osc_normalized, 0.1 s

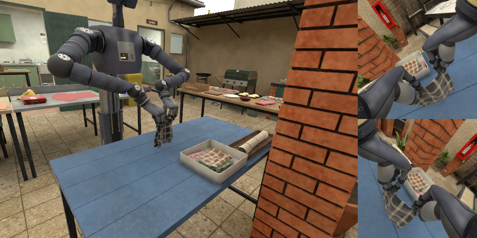R 482 -84 183, 0 16 -99, 91 42 7, 0, tips 14 41 125, 22 51 126, 2 50 127, -13 47 122, -28 49 109. L 465 6 181, 5 -16 -99, -99 10 -7, 0, tips 16 -36 125, 21 -50 126, 9 -51 127, -13 -47 121, -27 -49 109. Base. Camera 1106 -750 529, -56 76 -32, 79 61 4

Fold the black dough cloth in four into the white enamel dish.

[0.028, 0.075, 0.009, 0.001, 0.002, -0.041, 1.00, 0.000, 0.000, 0.000, 0.000, 0.000, 0.000, 0.000, 0.000, 0.000, 0.000, 0.000, 0.000, 0.000, 0.000, 0.000, 0.044, 0.078, 0.006, 0.001, 0.000, -0.042, 1.00, 0.000, 0.000, 0.000, 0.000, 0.000, 0.000, 0.000, 0.000, 0.000, 0.000, 0.000, 0.000, 0.000, 0.000, 0.000, 0.000, 0.000, 0.000]
